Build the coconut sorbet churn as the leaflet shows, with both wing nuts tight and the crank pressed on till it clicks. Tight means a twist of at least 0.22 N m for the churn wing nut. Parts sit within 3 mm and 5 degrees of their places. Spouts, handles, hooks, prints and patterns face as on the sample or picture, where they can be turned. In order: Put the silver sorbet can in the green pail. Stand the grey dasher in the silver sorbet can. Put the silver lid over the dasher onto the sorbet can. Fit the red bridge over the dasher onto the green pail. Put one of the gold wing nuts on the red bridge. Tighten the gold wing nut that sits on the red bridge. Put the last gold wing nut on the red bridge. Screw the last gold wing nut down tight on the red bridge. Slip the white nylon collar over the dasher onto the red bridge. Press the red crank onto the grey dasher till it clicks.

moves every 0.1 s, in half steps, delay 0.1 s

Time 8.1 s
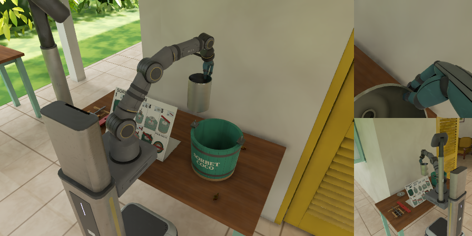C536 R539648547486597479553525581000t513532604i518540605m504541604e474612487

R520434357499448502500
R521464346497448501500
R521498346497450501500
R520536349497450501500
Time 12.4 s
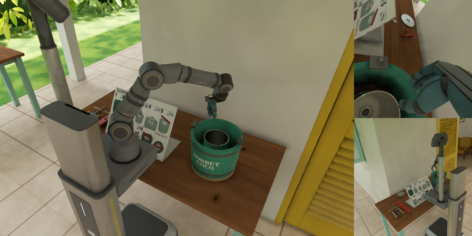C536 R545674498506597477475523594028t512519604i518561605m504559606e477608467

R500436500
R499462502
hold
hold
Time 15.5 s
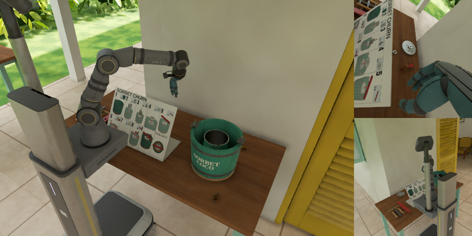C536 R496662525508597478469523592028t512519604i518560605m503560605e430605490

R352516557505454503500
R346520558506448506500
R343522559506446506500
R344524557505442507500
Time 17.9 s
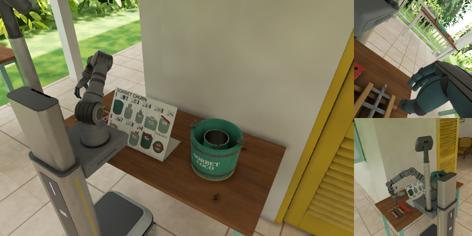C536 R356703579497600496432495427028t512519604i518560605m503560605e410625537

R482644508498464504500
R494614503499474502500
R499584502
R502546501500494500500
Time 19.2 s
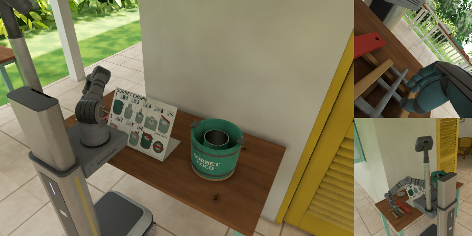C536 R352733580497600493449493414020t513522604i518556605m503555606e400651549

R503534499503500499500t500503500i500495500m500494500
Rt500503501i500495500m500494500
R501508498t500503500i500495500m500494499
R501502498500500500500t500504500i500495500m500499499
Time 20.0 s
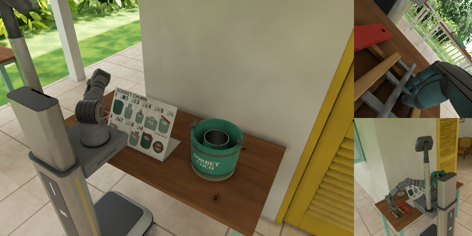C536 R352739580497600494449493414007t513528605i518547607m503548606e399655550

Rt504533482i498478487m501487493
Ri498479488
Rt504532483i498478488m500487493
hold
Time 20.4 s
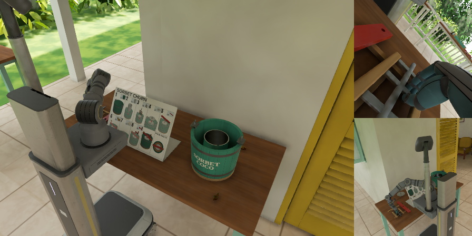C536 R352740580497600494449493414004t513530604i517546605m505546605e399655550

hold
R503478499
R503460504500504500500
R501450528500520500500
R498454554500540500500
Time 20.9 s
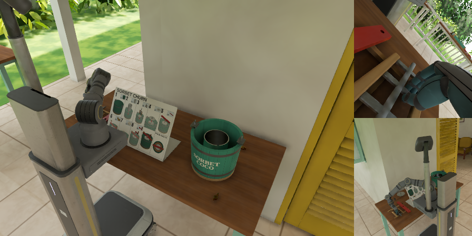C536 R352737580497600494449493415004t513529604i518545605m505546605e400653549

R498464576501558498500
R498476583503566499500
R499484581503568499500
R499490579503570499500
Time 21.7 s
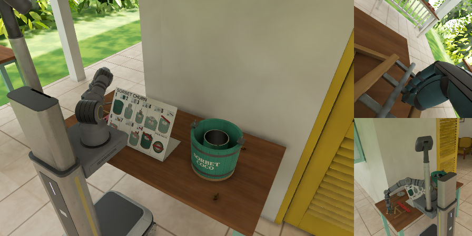C536 R351731603496600498407495464004t513529604i518545605m505546605e403654550

R499494565501570498500
R498496563500570500500
R497496560501570498500
R497496560501570498500
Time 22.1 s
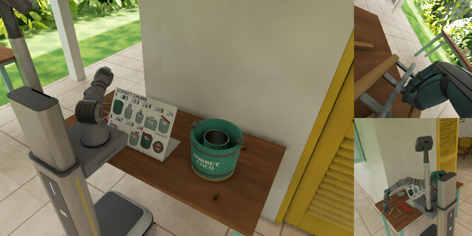C536 R351731614496600499400496503004t513529604i518545605m505546605e404653549

R497496560501570498500
R498496558500568500500
R498496558500568500500
R501496557501570498500
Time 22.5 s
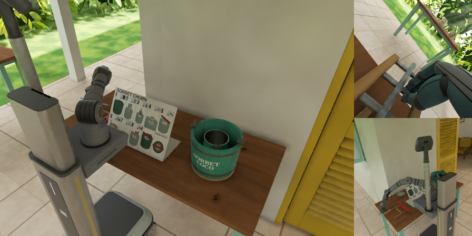C536 R350731624497600500409497541004t513529604i518545605m505546605e401651549

R501498557499570497500
R503498558499570497500
R505496559501570498500
R508496557501570498500
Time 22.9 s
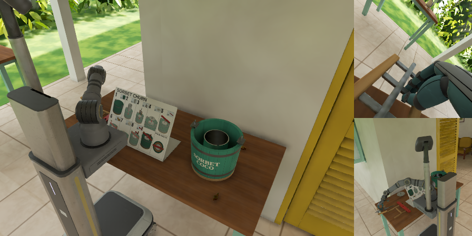C536 R350731633498600500431498573004t513529604i518545605m505546605e394651549

R515494544500568500500
R524496527498568499500
R531496501498568499500
R537498477499570497500
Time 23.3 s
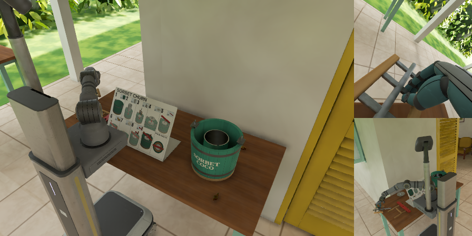C536 R352731641499600501464499593004t513529604i518545605m505546605e384655547

R541496461501570498500
R543496453500572500500
R544494451498572499500
R545496449498572499500
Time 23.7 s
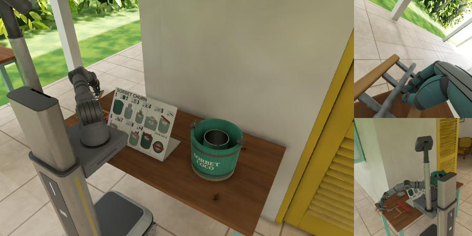C536 R358731637500600500502500600004t513529604i518545605m505545605e372649541

R546496448498570499500t505533482i498479489
R548498444498570499500
R549500442498570499500e447516460
R553502440498570499500e452520463
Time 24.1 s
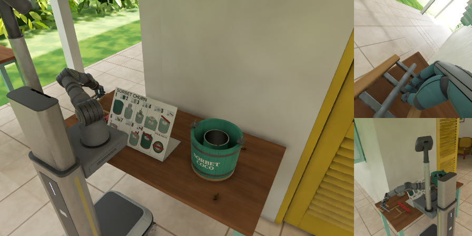C536 R365731629499600500540501591003t514529604i518546605m505545605e361648534

R555504436497570501500
R556508434497570501500
R555522436497564501500
R548534444498554499500
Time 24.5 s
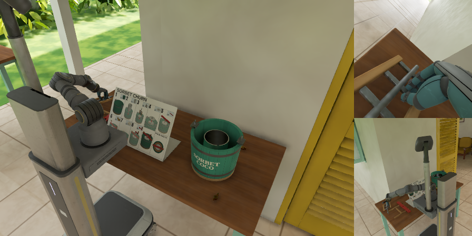C536 R373732619499600499572502569003t515529604i518546605m505544605e355650528

R534542462500536500500
R518540480
R506528492t502533482i498478488m499490495
hold
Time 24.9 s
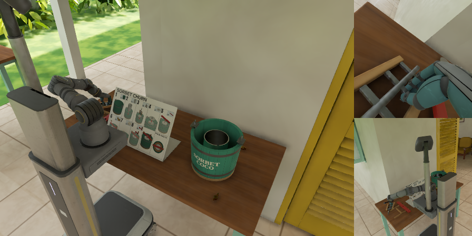C536 R379738612498600499587502549003t516529604i518546605m505544604e353655527

hold
Rm500491496
hold
hold
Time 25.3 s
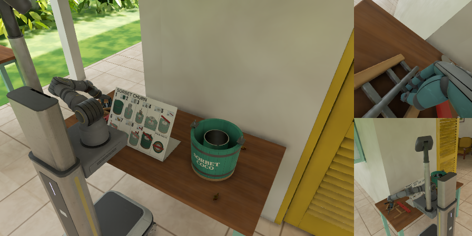C536 R379740612498600499587502549003t515529604i518546605m503544605e353656527

R503502499t500518493i499488495m501496498
Rt501500500i500499500m501500500
Rt500499500i500501500m501501500
R501500498t500499500i500501500m500502500
R500498500t500499499i500502499m500502499
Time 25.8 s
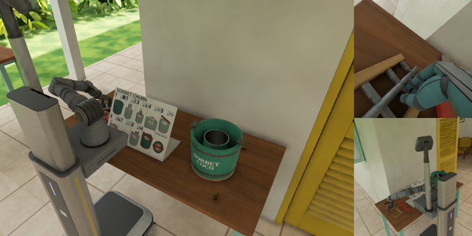C536 R380740612498600499587502549007t516527605i518548606m502545606e353656527

R500492500t500498500i500503500m500503500
R502474501t499492500i500509500m500510500
R503452499t498488500i499514499m501515500
R503420499i499513500m501514500
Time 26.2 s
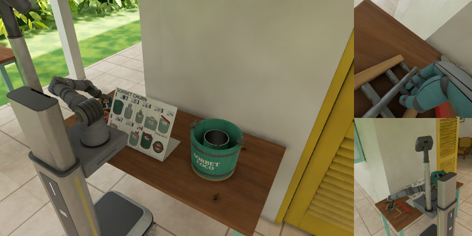C536 R379738612498600499587502549017t515523605i518554606m502552605e353655527

R503392499t498494500i500508500
R502378501t499498500i500503500
R503378499
R503400499
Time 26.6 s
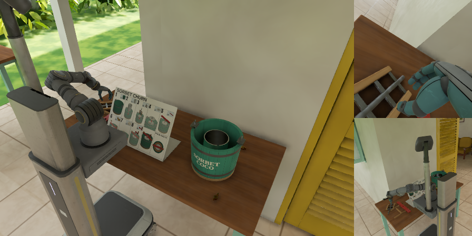C536 R379722612498600500587502549036t513515604i518564605m503563605e353646524

R503426499
R502458501
R500480500
hold
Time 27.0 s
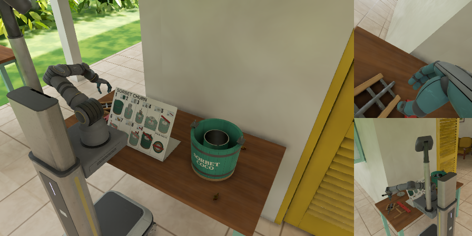C536 R379710612498600500587502549036t513515604i518564605m503563605e354638522

hold
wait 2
R505502498498500499500
R513506493494498494500
R521514486490494490500e505498503
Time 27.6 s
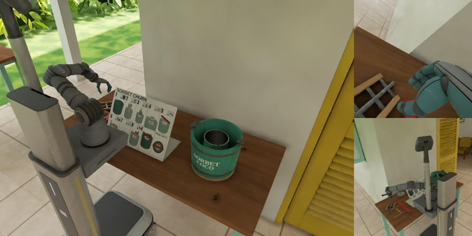C536 R380710611499600499587502549036t513515604i518564605m503563605e354638522

R527520478484488483500e511490506
R531526471480480478500e517480507
R531530467476470473500e521476507
R528534465472460471500e525472509
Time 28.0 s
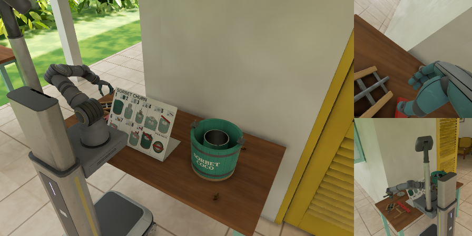C536 R384713608509599490583498555036t513515604i518564605m503563605e355637523

R515532467471450469500e530466507
R499528472471440469500e533464506
R477522479472430471500e534462505
R456516485476420473500e536460501
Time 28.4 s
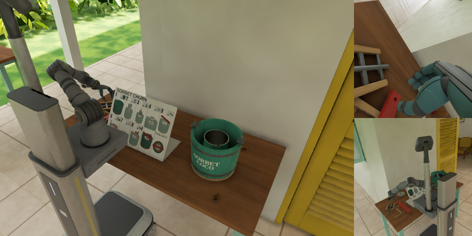C536 R387719602530593480564496577036t513515604i518564605m503563605e360632524

R432508491478412477500e537458499
R412498496485406481500e537458495
R394490498491404484500e536460492
R385482495495406488500e534462491
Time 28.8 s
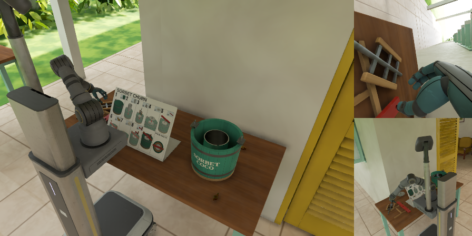C536 R376720601550586490520500598036t513515604i518564605m503563605e365626524

R382476491498412490500e531466489
R386470489501422494500e527470487
R398470486505432496500e522476489
R419472486504446497500e519480490
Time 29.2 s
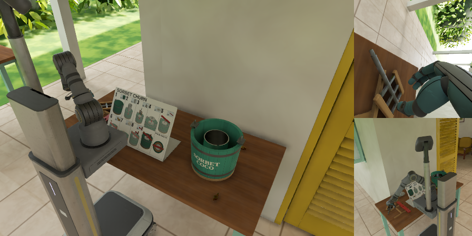C536 R357716600554583514472502596036t513515604i518564605m503563605e371620522

R440480488504462497500e513486493
R465488493503478499500
hold
hold
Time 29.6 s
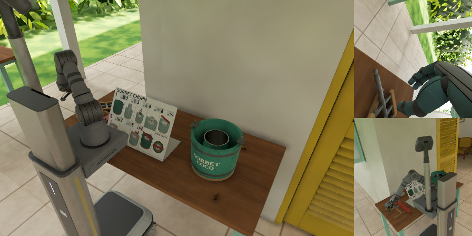C536 R347713599551582527452500588036t513515604i518564605m503563605e373617521

R503498499
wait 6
R504500500
hold
hold
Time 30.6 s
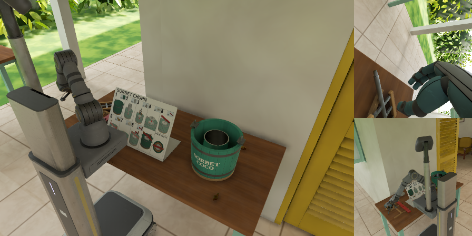C536 R347713599550582528452500588036t513515604i518564605m503563605e373617521

R502498501
hold
R502500501
R502514501500498500500
R502532501
R500556500
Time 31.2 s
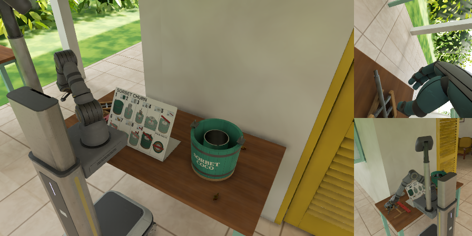C536 R348714599550582528451500587036t513515604i518564605m503563605e373617521

R500572500
R501570498
R501556498
R503534499
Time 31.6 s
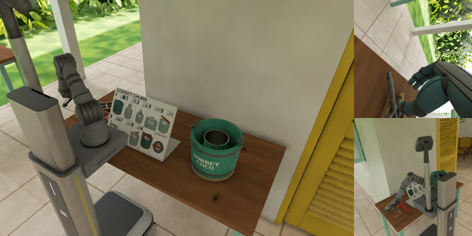C536 R347725599550582528451500587036t513515604i518564605m503563605e369623524

hold
hold
hold
hold
R496488512496506498500
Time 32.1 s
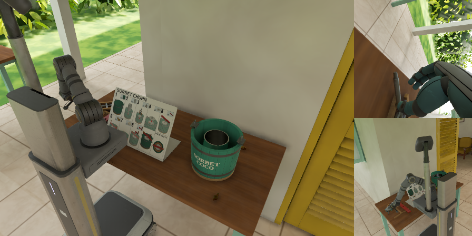C536 R347728599550582528451500587036t513515604i518564605m503563605e368626526

R492478523495514497500
R488482535492524494500
R487494536490528493500
R490512527492524494500
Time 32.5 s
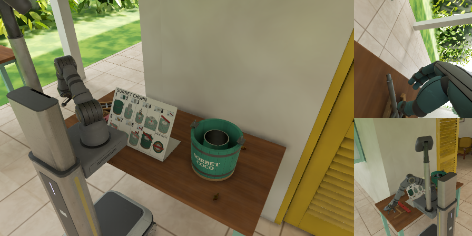C536 R346726603554581522458503591036t513515604i518564605m503563605e368627527

R497520514
R500518504
hold
hold
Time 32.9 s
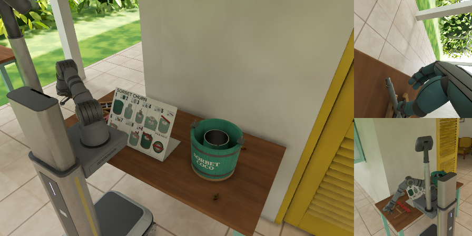C536 R345728605557581515466507594036t513515604i518564605m503563605e367633531

hold
hold
R503512499499500502500t500506500i500495500m500495500
R502526501
R502540501i500495500m500495500
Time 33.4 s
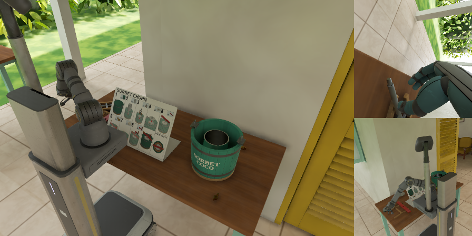C536 R345729605557581515466507594032t513517605i518562605m503561605e366633531

R502546501t500505500i500495500m500495500
R501542498502500501500i500495500
R503534499t500504499i500497499m500498499
R503520499t501515496i500491497m500495498
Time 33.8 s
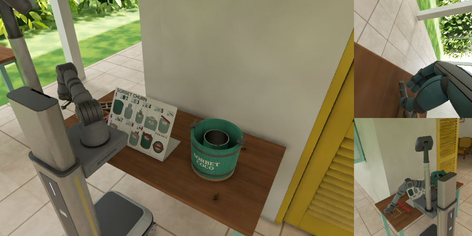C536 R345737605557581515466507594020t513523605i518555605m503556605e365638532

R502510501t500502500i500498500m500499500
Rt500510497i500493499m500496499
Rt501510496i500493498m500496499
Rt500506498i500496499m500498500
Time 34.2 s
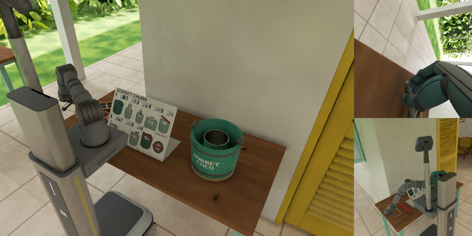C536 R345739605557581515466506594009t513530603i518550604m503552604e364640533

Rt500503499m500499500
Rt500505499i499495499m500498500
R502496501499502502500t501506498i499494498
Rt501508498i499493498m500497499
hold
Ri500493498
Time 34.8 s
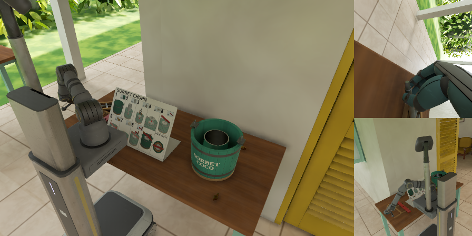C536 R345738605556581514467506594007t513530603i517550604m503550604e364640533

hold
Rt501509497m501497499
Ri500492497
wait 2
R504480500497500510500
R510460503492498519500
R520430506487498534500
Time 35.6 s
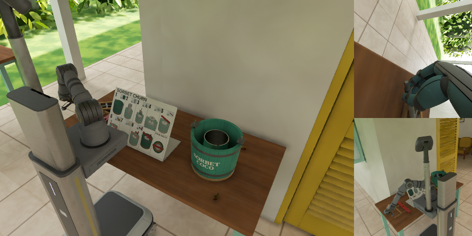C536 R345737605555583514467506594006t514530603i518550605m504549604e364639533

R528412508484498543500
R539398512481500553500
R548394517480500558500
R559394521479500559500
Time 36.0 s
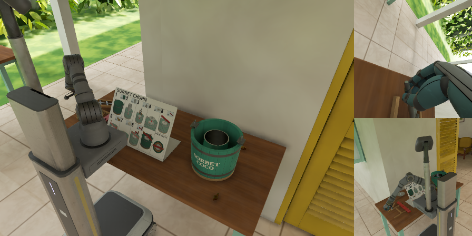C536 R349724606533594506465507593006t514530603i518550605m504549604e376626532

R566398524479500559500
R575404529479502559500
R583410531479500559500
R590416535480500562500
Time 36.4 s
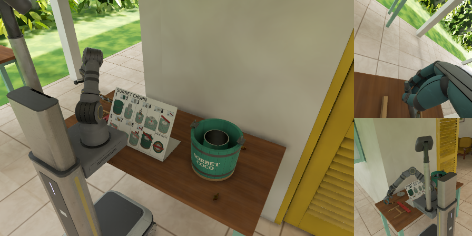C536 R358709609502600494463506593006t514530603i518550604m504549604e401619532

R596422536480500562500
R604430538480500562500
R611440539480500562500
R615452539479500564500
